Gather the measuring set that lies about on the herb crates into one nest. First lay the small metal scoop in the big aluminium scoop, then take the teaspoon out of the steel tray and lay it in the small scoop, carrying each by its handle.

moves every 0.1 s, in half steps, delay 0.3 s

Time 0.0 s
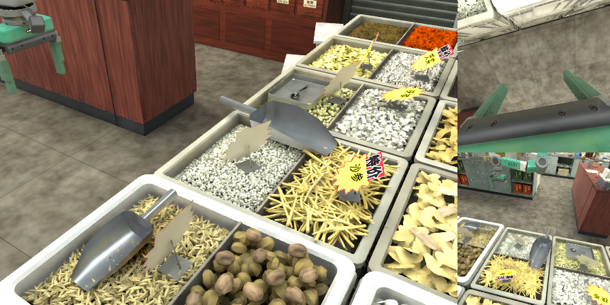C534 R395590454500600500447500415110e419536537

hold
B505500500
B518500500
B534500500
B548500500
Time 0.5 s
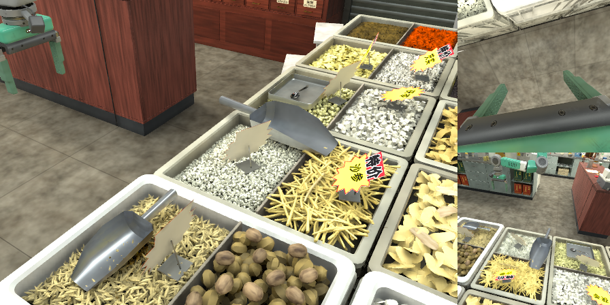C534 R395590454500600500447500415110e419536537

B554500500
B552500500
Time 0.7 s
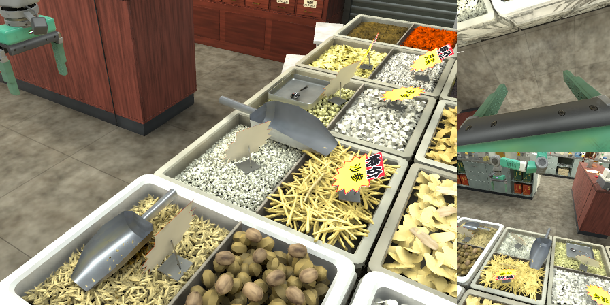C534 R398591452500600500447500415110e421536535

B543500500
B524500500
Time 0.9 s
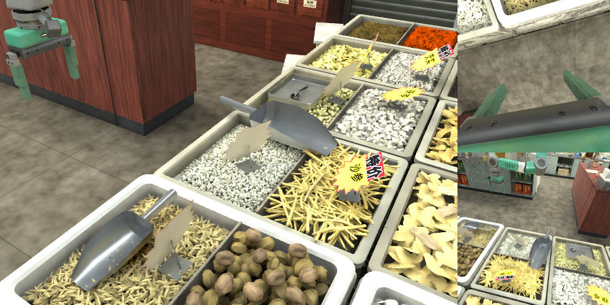C534 R407590446500600500447500415110e429536531

hold
hold
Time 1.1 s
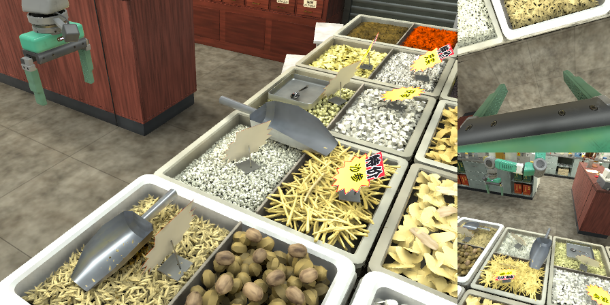C534 R417590440500600500447500415110e438536525

hold
hold
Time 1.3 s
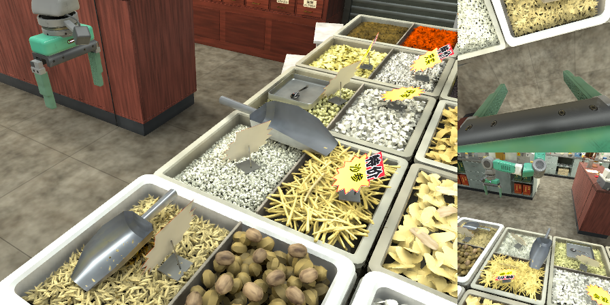C534 R421590437500600500447500415110e444536521

hold
hold
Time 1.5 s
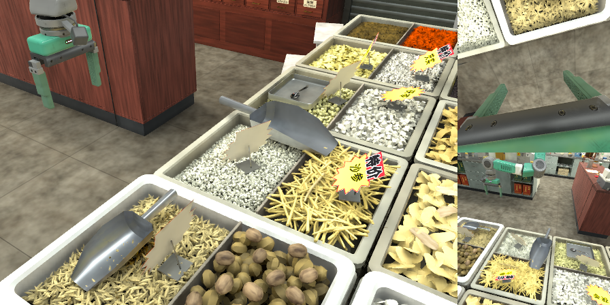C534 R420590438500600500447500415110e444536521

hold
hold
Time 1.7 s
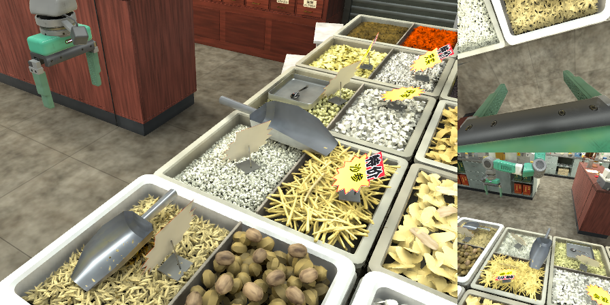C534 R419590438500600500447500415110e444536521

hold
Re502504499
R500498500
Re503510498
Re503512498
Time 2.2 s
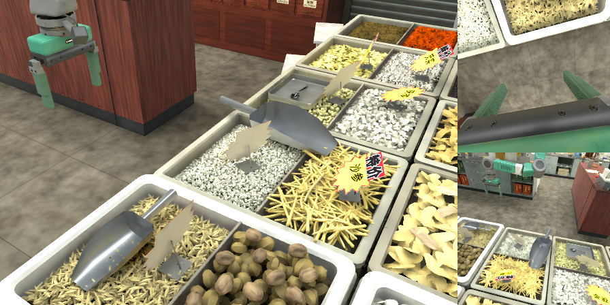C534 R420590438500600500447500415110e444536521

Re503516498
Re505514497
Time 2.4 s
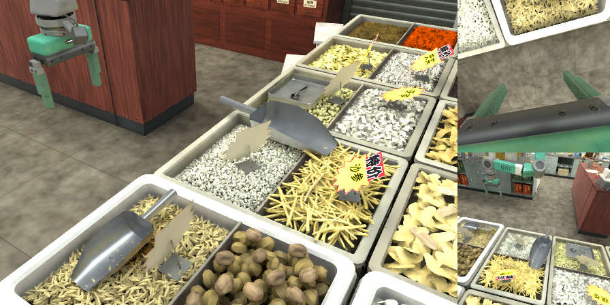C534 R420590438500600500447500415110e444536521

Re505516497
Re507518496
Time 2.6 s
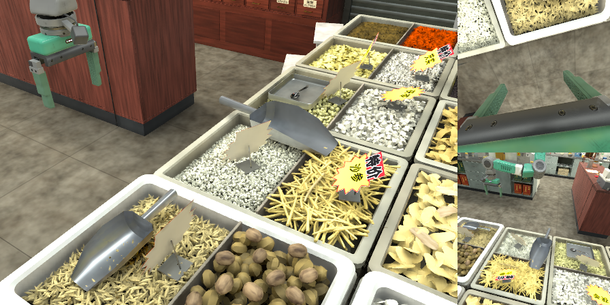C534 R420590438500600500447500415110e444538521

Re507518496
Re506520494
